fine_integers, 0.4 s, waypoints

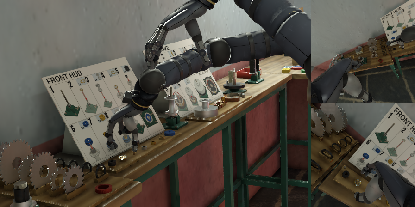R 669 55 905, 0 0 -100, 92 -40 0, 58, tips 15 10 124, 24 83 125, 6 83 125, -10 40 66, -21 39 59. L 465 353 1190, 0 0 -100, -100 0 0, 96, tips 15 12 123, 21 -106 124, 4 -106 125, -13 -107 122, -28 -104 102. Base. Camera 362 1483 1353, 14 -97 -22, -99 -13 -7
66946,5477,90525,26230,17265,25,5776,1508,1028,12408,2377,8276,12540,595,8330,12540,-991,3983,6607,-2140,3915,5946,46453,35318,118976,22217,-22205,9,9600,1508,1204,12307,2107,-10568,12423,401,-10621,12530,-1250,-10690,12154,-2810,-10437,10222,0,0,0

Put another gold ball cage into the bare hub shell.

67566,5240,88231,26224,17269,30,4223,1480,1766,12406,2343,7413,12536,595,7516,12541,-1001,4045,6525,-2114,3965,5899,46478,35285,118979,22217,-22209,6,9600,1508,1204,12307,2108,-10568,12423,401,-10621,12530,-1250,-10690,12154,-2810,-10437,10222,4,0,-3
